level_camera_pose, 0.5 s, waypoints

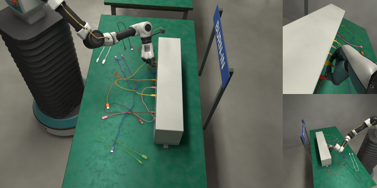R 114 1237 1099, 28 96 -4, -7 -2 -100, 4, tips 18 33 107, 18 57 109, 7 45 63, -10 43 56, -22 42 51. Base. Camera 1344, 3 82 57, 100 -3 0
R528809525528596496493498400004t500500500i500500500m500500500r500500500l500500500 B500500500

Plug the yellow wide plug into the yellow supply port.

R529808525514599498493499400000t501514490i504482488m500500499
